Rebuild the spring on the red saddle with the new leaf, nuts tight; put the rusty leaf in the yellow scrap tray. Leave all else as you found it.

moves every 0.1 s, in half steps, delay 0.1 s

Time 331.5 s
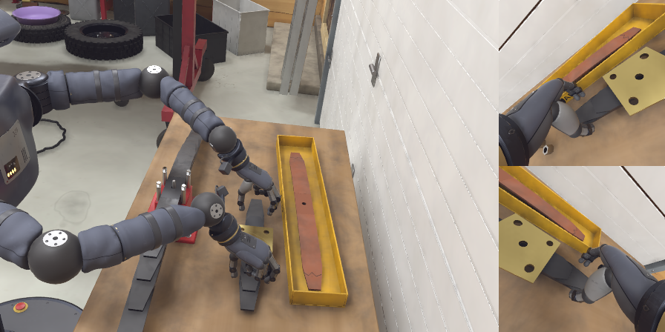C532 R519711463502600503600499493062t515508625i524585626m507585625r490540566l479540559e428659414 L522711527501600497400501506062t515492625i524415626m507414626r490460566l479461560e444649590

R500520500 L500520500
R500512500 L500512500
L500508500
R500502500
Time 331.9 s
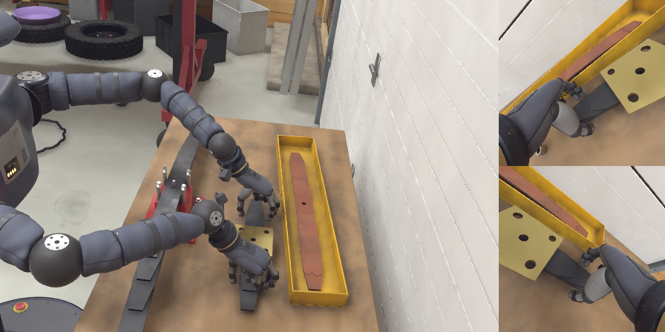C532 R519714463502600503600498493062t515508625i524585626m507585625r490540566l479540559e428660415 L523714527501600497400501506062t515492625i524415626m507414626r490460566l479461560e444651589

hold
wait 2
R498500501t500504500i500496500m500495500 L497498499t500496500i500504500m500505500
R496500500
Ri500496500m500495500 L498498501t500496500i500504500m500506500
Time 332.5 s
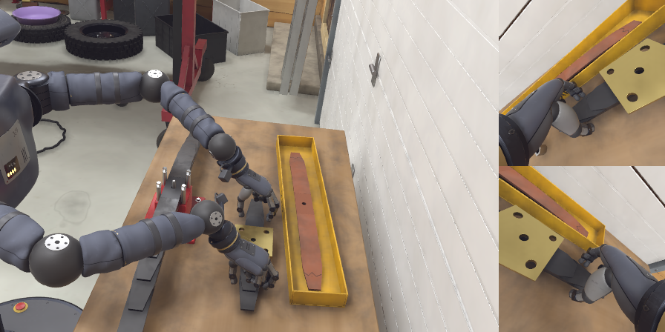C532 R518714463502600503600498493056t515511625i524582626m507581625r490540566l479540559e428661415 L522714527501600497400501506056t515489625i524418626m507418626r490460566l479461560e444651589

Rt500504500i500496500m500495500 Lt500496500i500505500m500506500
Ri500495500m500495500 Lt500496500i500505500m500506499
Rt500504500i500495500m500495500 Lt500496500i500505500m500506499
Rt500504500i500494500m499500500 Lt500496500i500501500m500501500
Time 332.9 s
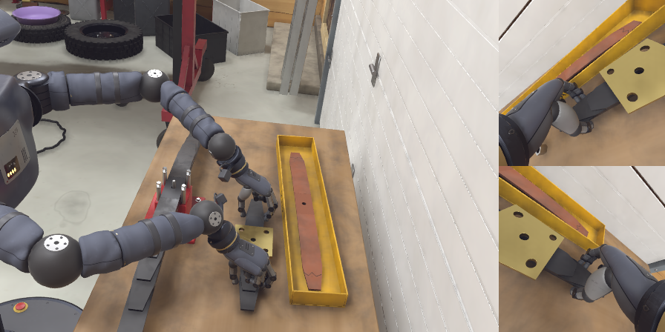C532 R518714462502600503600498493047t515514625i524577626m507576626r490540566l479540559e428661414 L522714527501600497400501506047t515485625i524423626m507424626r490460566l479461560e444651589

Rt500501500i500499500m500499500 Lt500491499i499505499m499505499
Rt501518497i499491498m500490497r500500499l500500499 Lt502473494i499514497m499514496r500500498l500500498
Rt503536490i498482496m500481494r500500497l500500497 Lt504457485i498523494m499522491r500500497
Rt505548481i498475493m499476490 Lt505453481i498525493m499524490l501500497
Rr500500497 Lt505452481i497526493m499526491r500500497
Rt505548480i498473492m499474490r500500497l501501498 Lm499525491r500500497l501499497
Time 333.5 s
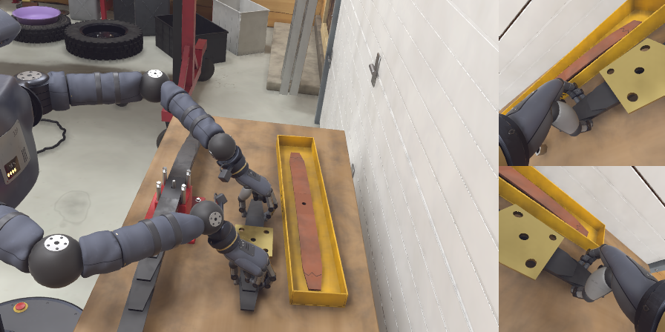C532 R518714462502600503600499493043t515518624i524576625m507575625r490540563l479540557e428661414 L522714527501600497400501506043t515482624i524424625m506425625r490460563l479461557e444651589

Rl501501498
R501496502r500500497l501501498 L500498500t505453480r500500497l500500498
R501494502r500501497l500500498 L500496500m500525490l500500498
R499492503 L500492500r500499497l500500498
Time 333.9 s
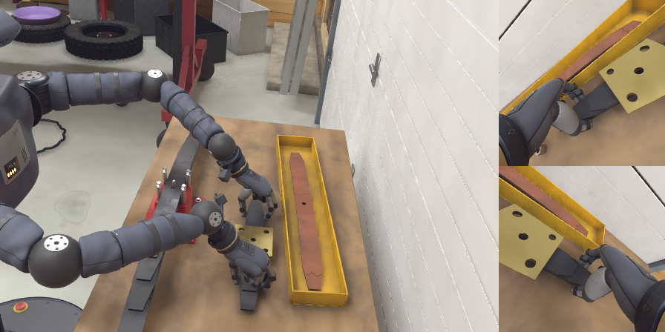C532 R518714462502600503600499493043t515518625i525576625m508575625r490540560l479541554e428660414 L522714527501600497400501506043t515482625i523424625m505425625r490460560l479460554e444651589

R498490501r500501498l500500498 L500490500
R498486501 L500486500l500499498
R498482501 L498482501
R499478503r500501499l500501499 L498480501r499499499e500486500
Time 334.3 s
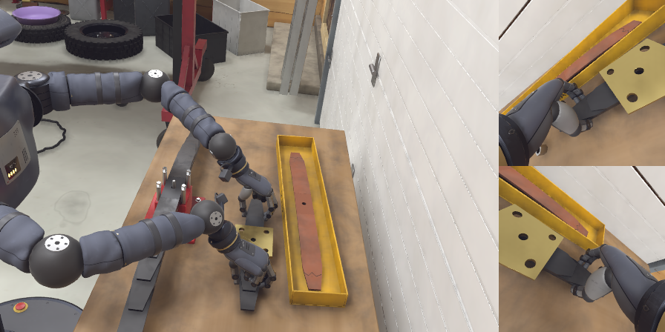C532 R518714462501600503600499493043t516517625i525576625m508575625r490541557l479541552e428660414 L523714527500600497400501506043t515483624i523424625m505425625r490459557l479459552e444651590

R498476501 L497476499
R496476500 L496476500
R494480501r499501499 L493480499r500499499l500499499
R496476500 L496478500
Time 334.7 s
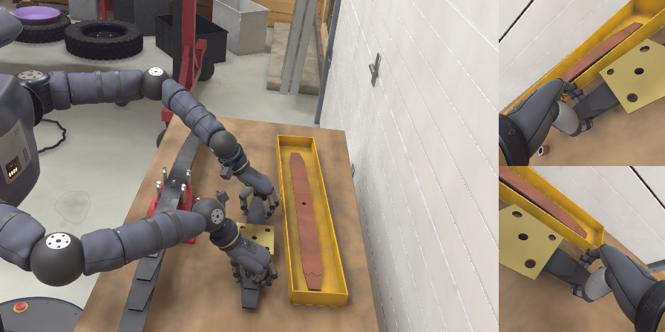C532 R519712462501600503600499493043t516517625i525576625m508575625r490542557l478542551e428659414 L523712527501600497400501506043t515483624i523424625m505425625r490458557l478459551e444649590

hold
hold
hold
hold
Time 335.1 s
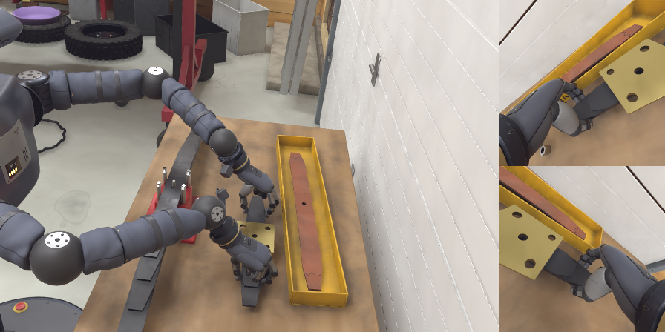C532 R519711462501600503600499493043t516517625i525576625m508575625r490542556l478542551e428658414 L523711527501600497400501506043t515483624i523424625m505425625r490458556l478458550e444649590

hold
R492488502 L494486501
R490486503 L492484502
hold
hold
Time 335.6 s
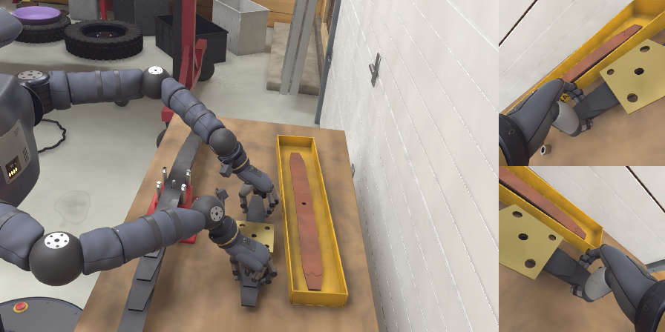C532 R518710463501600503600499493043t516517625i525576625m508575625r490542556l478542551e428658414 L523710527501600497400501506043t515483624i523424625m505425625r490458556l478458550e443648590

hold
R487478505 L487480502
R478468509 L478468509
R462452517e491490482 L463452516
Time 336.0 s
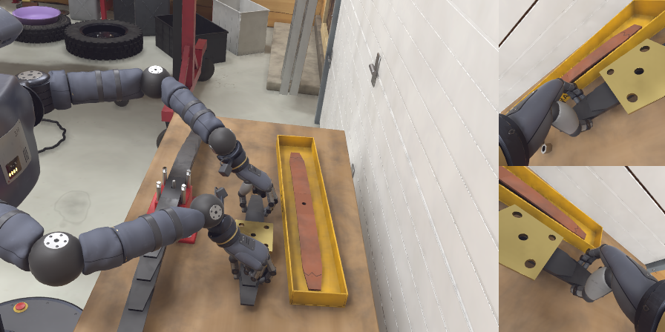C532 R517709463501600503600499493043t516517625i525576625m508575625r490542556l478542551e427657413 L521709528501600497400501506043t515483624i523424625m505425625r490458556l478458550e443647592

R450440525e490484480 L450440525
R436428533 L438430532500502500500e472466555
R428422539 L429422536e464460561
R421422540 L423420539e459462561
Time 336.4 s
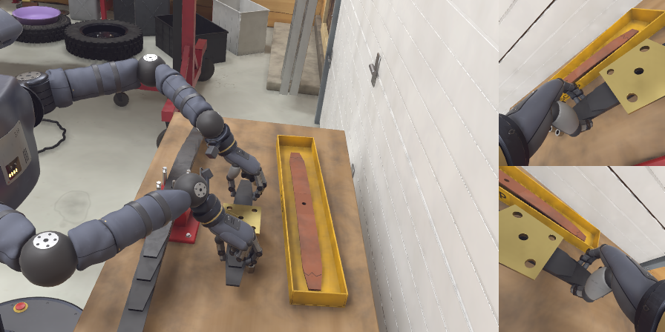C532 R506697469502600503600498493043t516517625i525576625m508575625r490542556l478542551e425653409 L510697534501600497400501507043t514483624i523424625m505425625r490458556l478458550e437641603

R421422540 L421422540t504453480r500499500e455466561
R421428540 L423428539e455474557
R422438542500500500500 L423438539e452480556
R422454542 L421454540e449486555
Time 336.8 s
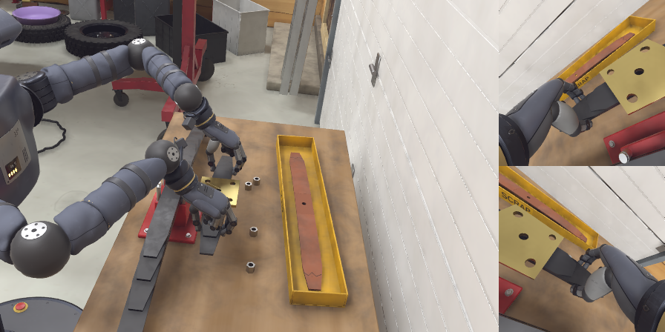C532 R490684478502600503600498492043t516517625i525576625m508575625r490542556l478542551e424646407 L495684542501600497400501507043t514483624i523424625m505425625r490457556l478458550e427636616

R422468542 L422466542500502500500e447490551
R421480540 L421480540e447498549
R423486539500500500500 L423488539
R429492536 L430492535
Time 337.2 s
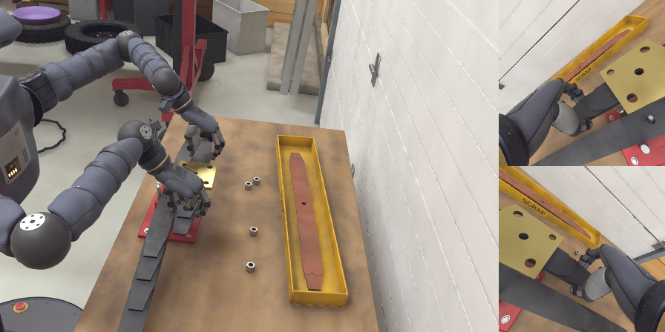C532 R474681486502600503600498492043t516517625i525576625m508575625r490542556l478542551e425643409 L479681551502600496400502507043t514483624i523424625m505425625r490457556l478458550e416636627

R438492532 L439492531
R454492523501500502500 L454492523501502502500
R466494517 L465494515
R479496508 L479496508
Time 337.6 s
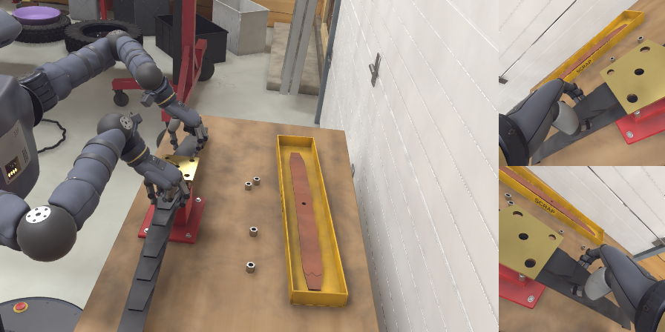C532 R464681492502600503600499492043t516517625i525575625m508575625r490542556l478542551e426642412 L469681556501600496400502508043t514483624i523424625m505425625r490457556l478458550e408639633

R490496503 L489498501
R496496500 L495496498
hold
hold
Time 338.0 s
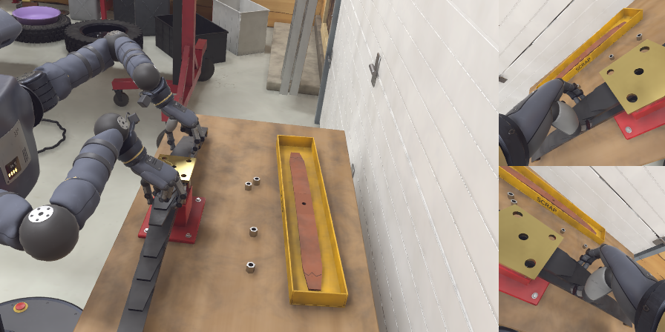C532 R463682492501600503600499492043t516517625i525575625m508575625r490542556l478542551e427643412 L469682557501600497400501508043t514483624i523424625m505425625r490457556l478458550e407639633

hold
L496492500
R497492499 L495494498
R497496499t505548479m498475490r500501500 L495496498
R496500500 L496498500
R496502500 L497500499
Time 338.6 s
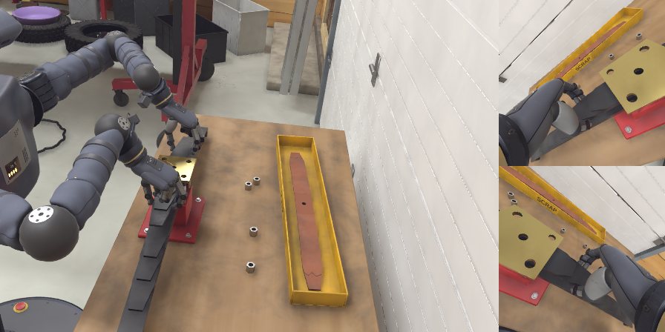C532 R464683492501600503600499492043t516517625i525576625m507575625r490543556l478542551e427643412 L469683557501600497400501508043t514483624i523424625m505425625r490457556l478458550e407640633

R496502500 L497502499
R496502500 L495502498
R496502500 L495502498
R496502500 L495502498
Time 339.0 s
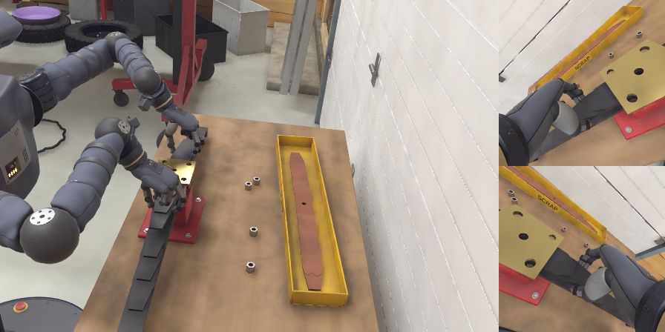C532 R463686492501600503600499492043t516517625i525576625m507575625r490543556l478542551e427645412 L469685557501600497400501508043t514483624i523424625m505425625r490457556l478458550e407640633

R497502499 L497502499
R497502499 L497502499
R496500500 L495502498
R495500498 L495500498
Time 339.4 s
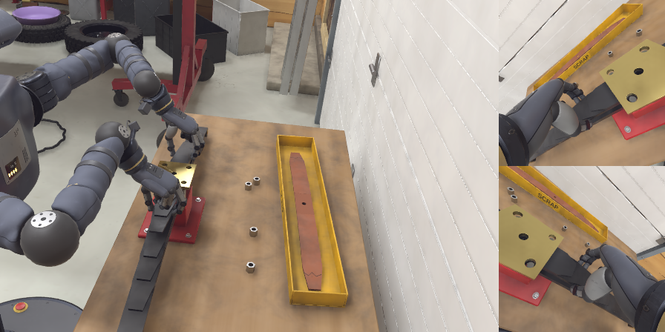C532 R464688492501600503600499492043t516517625i525576625m507575625r490543556l478542551e427646412 L469688557501600497400501508043t514483624i523424625m505425625r490457556l478458550e407641634

R496500500 L495498498
hold
hold
hold
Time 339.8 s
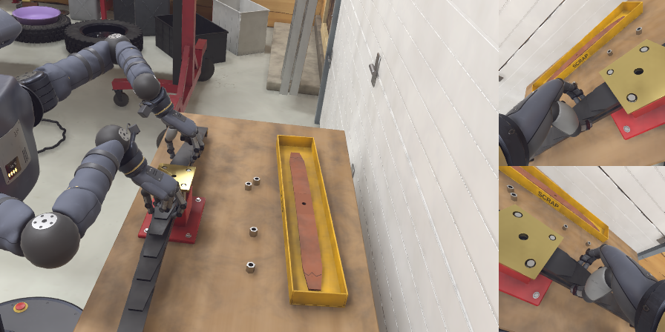C532 R464689492501600503600499492043t516517625i525575625m507575625r490543556l478542551e427647412 L469689557501600497400501508043t514483624i523424625m505425625r490457556l478458550e407642634

hold
R496492500 L496492500
R496494500 L497494499
R496496500 L497496499
R497496499 L496498497
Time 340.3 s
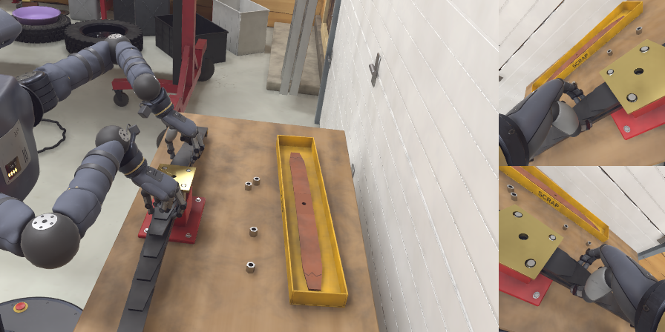C532 R463690492501600503600499492043t516517625i525576625m507575625r490543556l478542551e427647412 L469690557501600497400501508043t514483624i523424625m505425625r490457556l478458550e407642634

R495498498 L495498498
R495498498 L495498498
R496498500 L496498500
R497498499 L496498500
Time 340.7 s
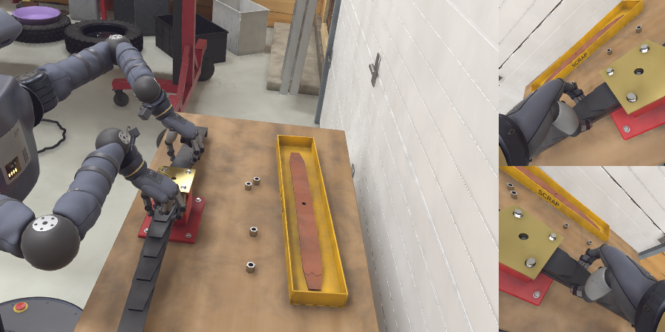C532 R463691492501600503600499492043t516517625i525576625m507575625r490543556l478542551e427648412 L469691557501600497400501508043t514483624i523424625m505425625r490457556l478458550e407643634

R497498499 L496498500e498496501
R496496500 L495496498e498492501
R496494500 L496494497
R497496499
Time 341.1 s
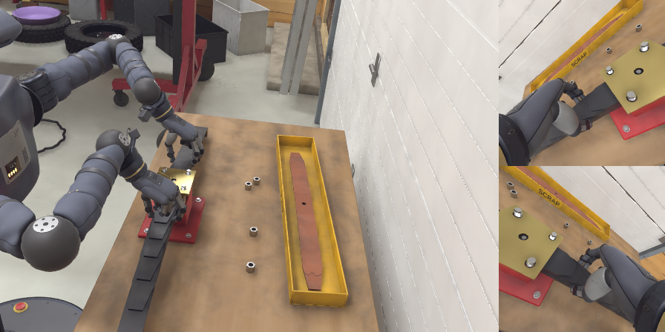C532 R463692492502600503600499492043t516517625i525576625m507575625r490543556l478542551e427648412 L468692557501600497400501508043t514483624i523424625m505425625r490457556l478458550e407642634

L497494499
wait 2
R496502500t502526493i498486497m499487496 L497500499t502474494i499514498m501513497
Rt500499500i500499500m500499500 Lt499500500i500501500m500501500
Rt500499500i500502500m500501500 L497500499500500500500t500501500i500499500m500499500
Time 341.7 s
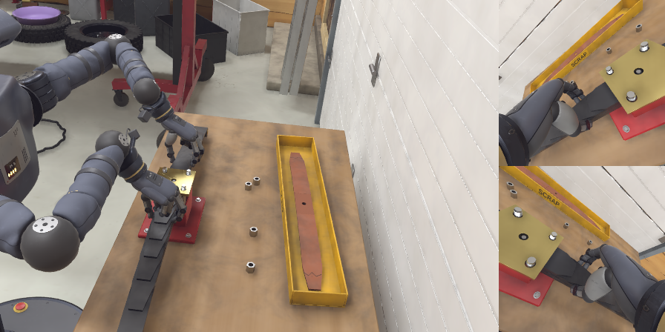C532 R463693492502600504600498492044t516516624i525576625m507575625r490543556l478542551e427649412 L468692557501600497400501508044t514483624i523423626m506424626r490457556l478458550e407642634

R497500499t500498500i500503500m500503500 Lt500502500i500498500m499498500
Rt500498500i500504500m500504500 Lt500503500i500496500m500497500
Rt500492500i500507500m500507500r500499502l500499501 Lt501508499i500492499m500493499r500501502l500501501
R500494500t500491500i500509500m500510500r500500504l500500503 L498494501t501509499i500489499m501488499r500500504l501502505
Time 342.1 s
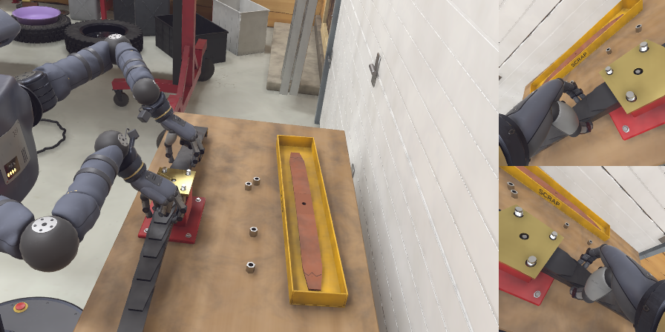C532 R463693492502600504600498492054t516512625i525581626m507580626r490543557l478542552e427649412 L468692557501600497400501508054t514488624i523419625m505420626r490457556l478458551e407642634

R500486500t499495500i499505500m499506500r500499504l500499504 L498486501t501505500i501494500m501493500r500501504l500501504
R500468500t499499500i499500500m499501500r500497504 L498468501t501501500i501500500m501499500r500503504l501502504
R499448498t499501500r500497504l501497504 L501456502t501498500r500503504l500501504
R497428486t500502500i500499500r500499505l501498503 L513464504500504500500t500498500r500501504l501501504
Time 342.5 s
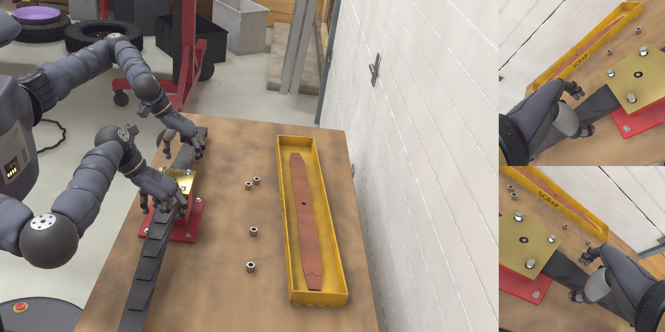C532 R463684492502600504600499492063t515507625i524585626m506585626r490540563l478539557e427645412 L468686557501600497400501508063t515492624i524414625m506415625r490460563l478461557e407641634

R497420468l501499503 L531480509500508500500r500499503
R496428439 L558492518503518501500r500500502
R493446416498502501500 L584498525503526501500r500500502l500500501
R490468393l500500501 L606502532502532499500e525500483
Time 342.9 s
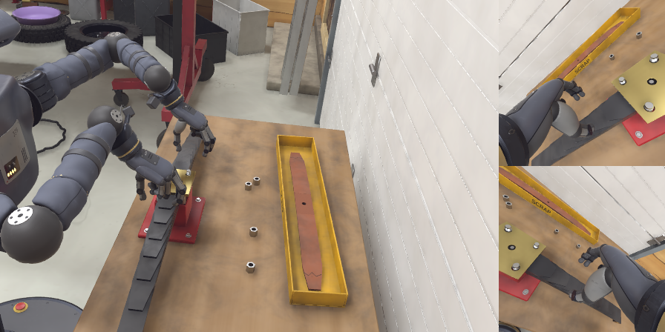C532 R462672481502600503600498491061t515508625i524585626m506585626r490540566l479539559e420639403 L480684560500600498402500520062t515491624i524415625m506415625r490460565l479461559e409641633

R490486382498500501500 L620510538502534499500e537498475
R489496376496500502500 L626532541502536499500
R489500376 L624560540502536499500
R490502378499502503500 L616582540504534498500
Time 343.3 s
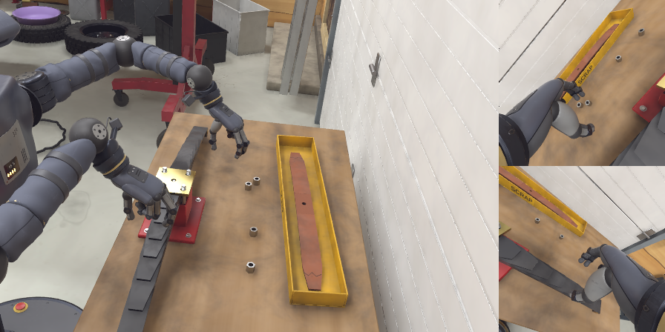C532 R460670455501600502600499491061t515509625i524585626m506585626r490540566l478539560e402642384 L505691569499600499410499544062t515491624i524415625m506415625r490460566l479461559e419643626

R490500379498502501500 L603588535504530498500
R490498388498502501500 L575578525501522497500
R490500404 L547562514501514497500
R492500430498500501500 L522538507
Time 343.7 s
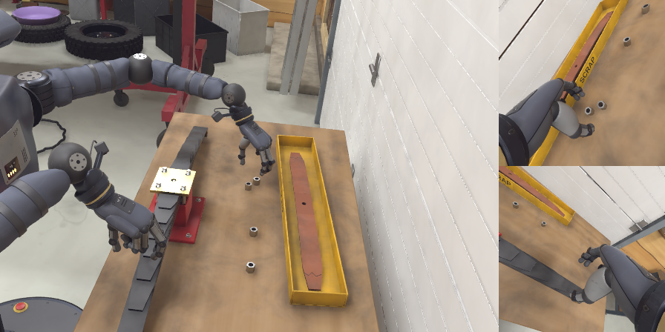C532 R457670429500600501599500490061t515509625i524585626m506585626r490540566l478539560e383646374 L523708574499600501420499559062t515491624i524415625m506415625r490460566l479461559e429652615

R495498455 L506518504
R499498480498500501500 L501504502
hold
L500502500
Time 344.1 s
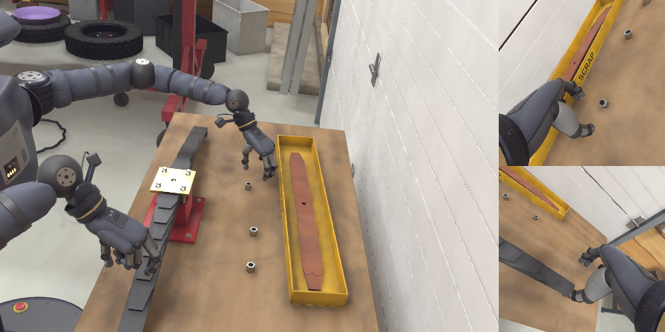C532 R457670425500600500600500490061t515509625i524585626m506585626r490540566l478539560e379647372 L523709575500600501420500559062t515491624i524415625m506415625r490460566l479461559e430654614

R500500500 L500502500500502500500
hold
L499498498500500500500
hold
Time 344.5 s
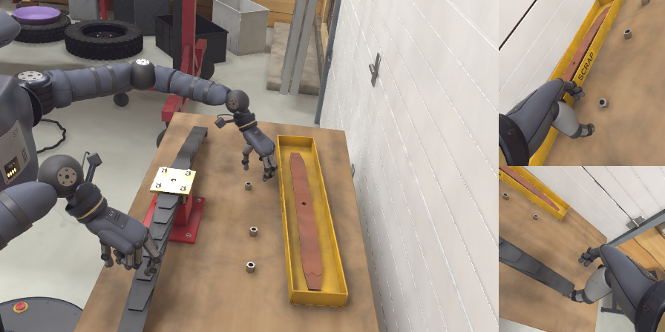C532 R457670425500600500600500490061t515509625i524585626m506585626r490540566l478539560e379647372 L523709575500600501420500560062t515491624i524415625m506415625r490460566l479461559e430654614

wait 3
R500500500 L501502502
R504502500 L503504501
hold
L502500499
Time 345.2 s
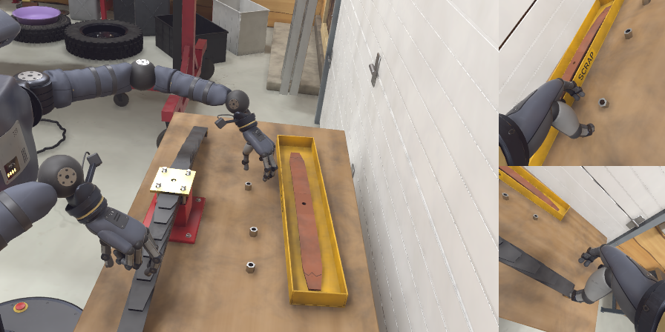C532 R458670425500600500599500490061t515509625i524585626m506585626r490540566l478539560e379647372 L523710575500600501420500560062t515491624i524415625m506415625r490460566l479461559e430654614

hold
hold
L500488500
L500474500e499482503
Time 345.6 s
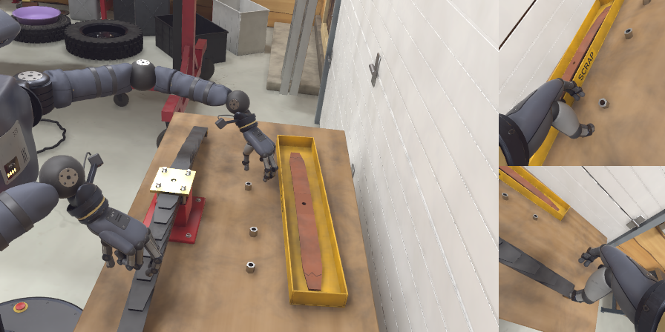C532 R458670425500600500599500490061t515509625i524585626m506585626r490540566l478539560e379647372 L524708575500600501420500560062t515491624i524415625m506415625r490460566l479461559e430654614

L500452500e496470502
L500434500
L498422501
R500500500 L500418500
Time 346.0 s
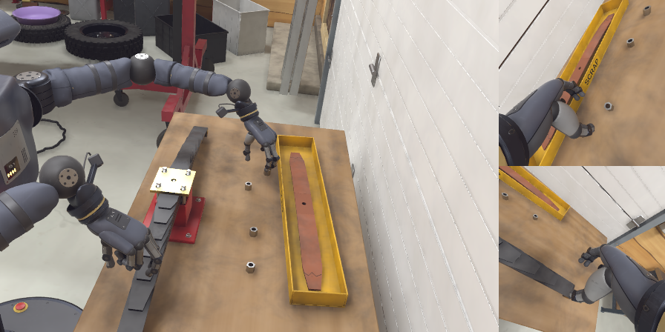C532 R458670425500600500599500490061t515509625i524585626m506585626r490540566l478539560e379647372 L524696575500600501420500560062t515491624i524415625m506415625r490460566l479461559e430647614

L500418500
L500418500
L500422500
L500428500e503462487
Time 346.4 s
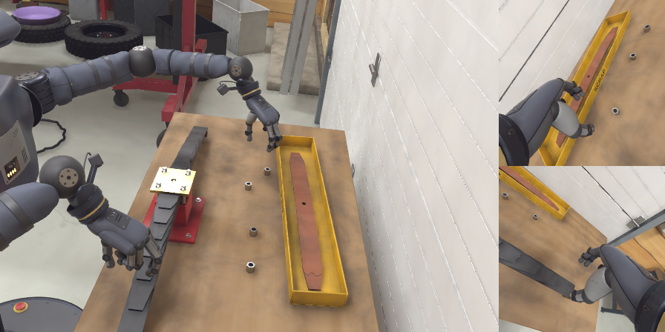C532 R458671425500600500599500490061t515509625i524585626m506585626r490540566l478539560e379647372 L524679575500600501420500560062t515491624i524415625m506415625r490460566l479461559e431641613

L500444500e502470490
L499462498
L500484500
hold
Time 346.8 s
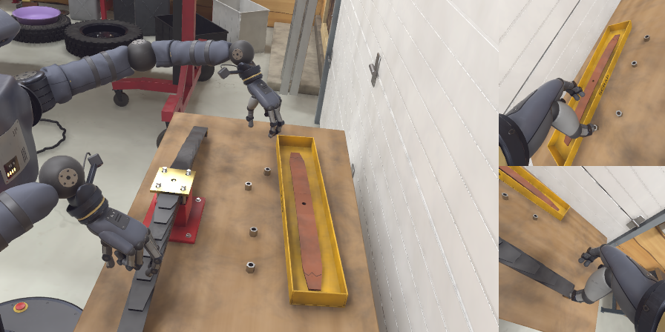C532 R458671425500600500599500490061t515509625i524585626m506585626r490540566l478539560e379647372 L524670575500600501420499560062t515491624i524415625m506415625r490460566l479461559e431637611

hold
hold
L502514504500480500500t500491500i500510500m500508500
L505530506500458500500t500487500i500513500m500512500
L509552513500434500500t500488500i500513500m500512500
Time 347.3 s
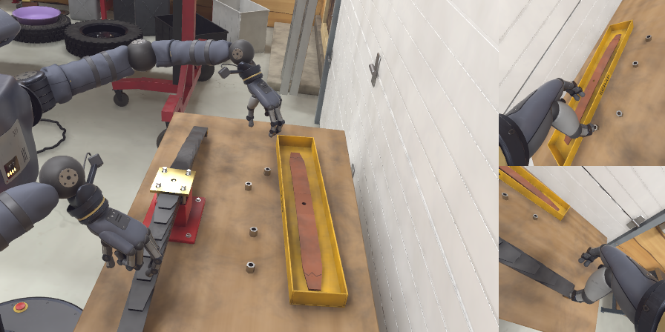C532 R458671425500600500599500490061t515509625i524585626m506585626r490540566l478539560e379647372 L524672575500600501414499552053t515487624i524420625m506419625r490460566l479461559e430637613

L512566519500418500500t501495500i500502500m500502500e491494509
L514578524500406500500t500502500i500500501m500501500e506492490
L520580526500402500500t500498500i500502500m500503500
L524582530499396498500t501489498i499506499m500507498r500500499l500500499
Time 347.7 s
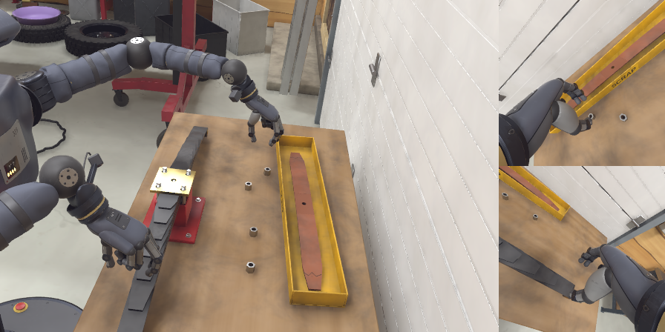C532 R458671425500600500599500490061t515509625i524585626m506585626r490540566l478539560e379647372 L527687579499600501400499494040t515481624i524426626m506426625r490460566l479461559e431637611

L524582535500392500500t503470491i498515496m500515495r500500497l500500498
L522570534502394499500t500497500i500502500m500502500r499500500l501500500e555528414
L517550525502402499500t499509502i501496501m500496502r500500501e553526401
L513532516500412500500l500500501
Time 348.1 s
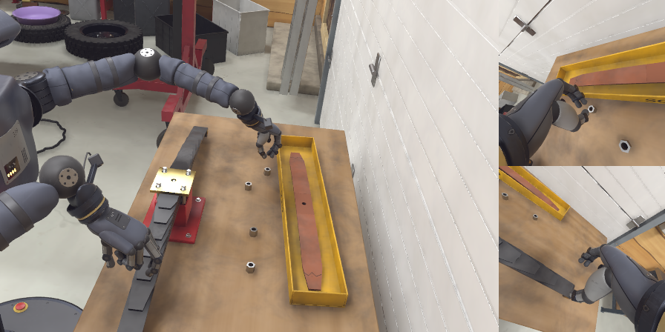C532 R458670425500600500599500490061t515509625i524585626m506585626r490540566l478539560e379647372 L532702586500600500432500427015t516465621i523435624m506435623r490460565l479461559e441642595

L507530510500430500500t499508502
L504530507500452500500
L500522504501476502500
L499512503
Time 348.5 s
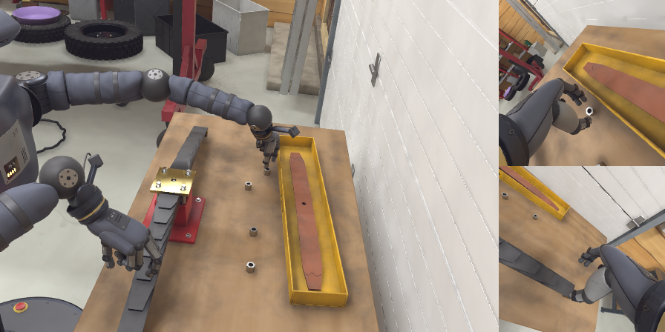C532 R458671425500600500599500490061t515509625i524585626m506585626r490540566l478539560e379647372 L533709589500600500470499405032t515477625i524430625m506430625r490460566l478461559e446650579

hold
hold
hold
L499508498500490500500
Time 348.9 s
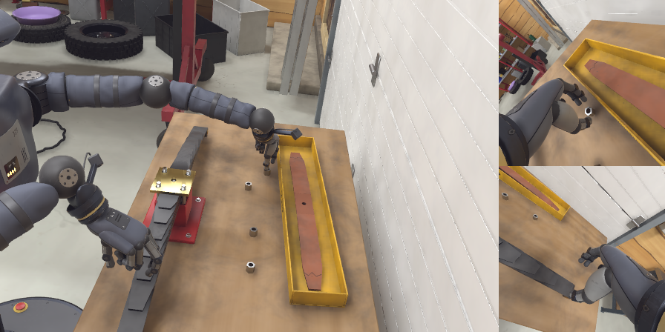C532 R458671425500600500599500490061t515509625i524585626m506585626r490540566l478539560e379647372 L533709589499600500471500404032t515477625i524430625m506430625r490460566l478461559e447650578

L498516501500482500500
L497528499500486500500
L500532500
L500526500
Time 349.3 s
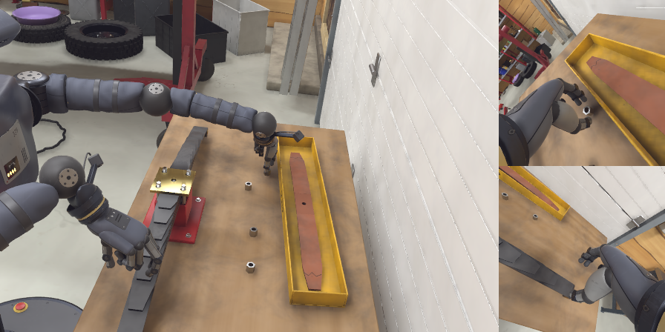C532 R458671425500600500599500490061t515509625i524585626m506585626r490540566l478539560e379647372 L533715589499600500480500402032t515477625i524430625m506430625r490460566l478461559e448656571

L498514501
L500504500
hold
hold
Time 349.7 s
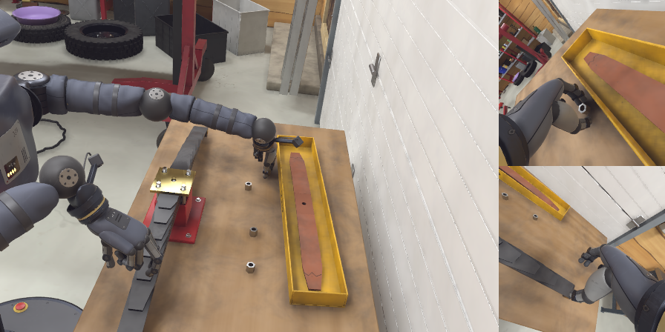C532 R458671425500600500599500490061t515509625i524585626m506585626r490540566l478539560e379647372 L533717589499600500480500402032t515477625i524430625m506430625r490460566l478461559e448657570

hold
Lt500494499i500503500m500504500
Li500504500m500505500
Lt500494500m500505500
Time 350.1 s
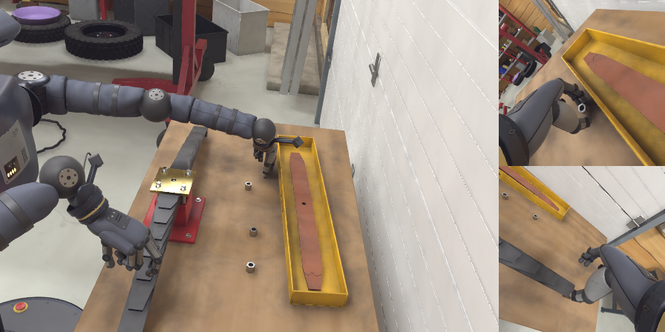C532 R458671425500600500599500490061t515509625i524585626m506585626r490540566l478539560e379647372 L533716589499600500480500402024t515472624i524433625m506434625r490460566l478461559e448657570

Li500504500m500505500
Lt500497500i500504500m500505500
Lt500496500i500504500m500505500
Lt500496500i500504500m500505500
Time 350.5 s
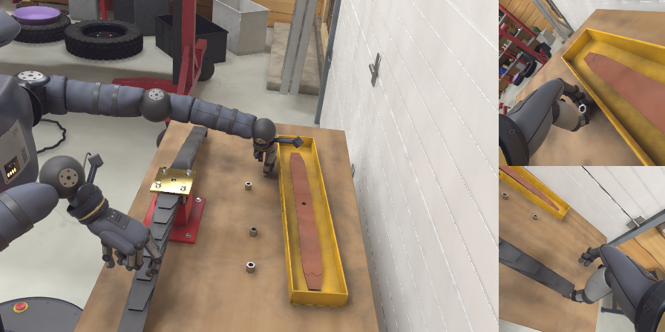C532 R458671425500600500599500490061t515509625i524585626m506585626r490540566l478539560e379647372 L533716589499600500480500402017t515470624i524437625m506438625r490460566l478461559e448657570

Lt500501500i500504500m500500499
Li500504500m500499499
Lt500494499i499501500m500503499
Lt501485496i499502498m500507498r500500498l501499498
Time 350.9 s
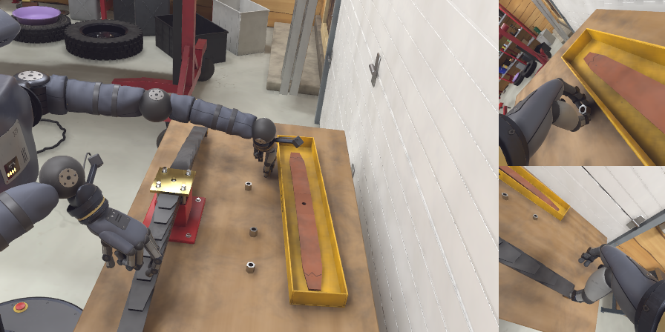C532 R458671425500600500599500490061t515509625i524585626m506585626r490540566l478539560e379647372 L533716589499600500480500402016t515470625i524440626m506439625r490460566l478461559e448657570

Lt501486497i499502499r500500497
Lt501487496i499505498l501499497
L500492500t501487496m499508497r500500497
L497478499i499506498r500500497l500500498
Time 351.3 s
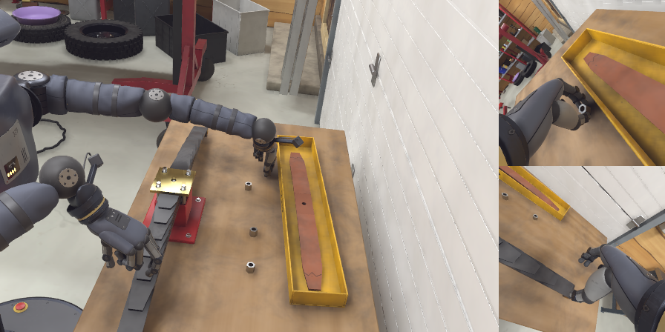C532 R458671425500600500599500490061t515509625i524585626m506585626r490540566l478539560e379647372 L533716589499600500480500402013t515467624i523439625m506439625r490460563l479460556e448657570

L490456494500498500500t501486496r500500497l500500498
L478438487500494500500r500500497l500500498
L459422472500488500500i499507498l500499498e486430556
L437414456500484500500t501485495m500507497r500499497l500499498e482424556
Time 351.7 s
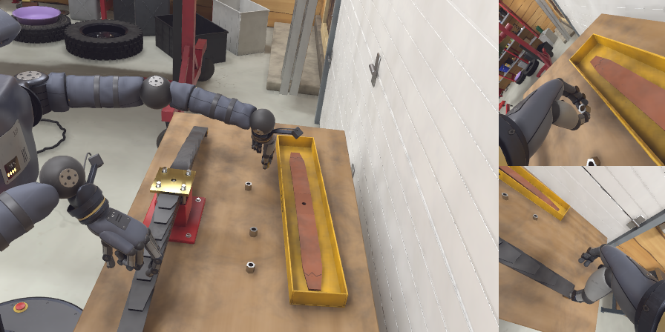C532 R458671425500600500600500490061t515509625i524585626m506585626r490540566l478539560e379646372 L528704585499600500484500401012t515467624i524438625m506441625r490460559l479460554e446646580

L418410441500480500500t501484494i499509497m500508496l500499498e479424547
L405414432498476501500t501483494i498509497l500499498e478434536
L400416427498474501500r499499499e480436522
L398426426499474503500e479428502
